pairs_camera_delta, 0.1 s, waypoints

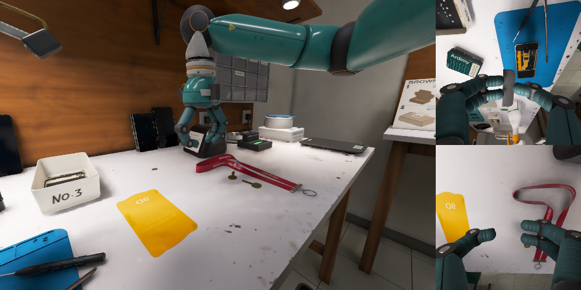R -32 1 376, 1 96 27, 66 -21 72, 35, tips 0 -27 129, 12 26 130, -12 26 130. L -266 -8 127, -26 96 3, 62 19 -76, 12, tips 0 15 130, 12 -14 131, -12 -14 130. Base. Head -34 14. Camera 932, 0 -97 -25

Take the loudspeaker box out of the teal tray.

R: position x=+0 y=+0 z=+0 rotation rx=-0.1 ry=-0.8 rz=-0.2 grip=+1 thumb thumb_x=+0 thumb_y=+0 thumb_z=+0 index index_x=+0 index_y=+1 index_z=+0 middle middle_x=+0 middle_y=+1 middle_z=+0 | L: position x=+8 y=+31 z=+34 rotation rx=-2.1 ry=+15.6 rz=+8.3 grip=-12 thumb thumb_x=+0 thumb_y=-2 thumb_z=-1 index index_x=+0 index_y=+2 index_z=-1 middle middle_x=+0 middle_y=+2 middle_z=-1 | base forward=+0 left=+0 turn_left=+0.0 | head pan=+0.5 tilt=+0.0
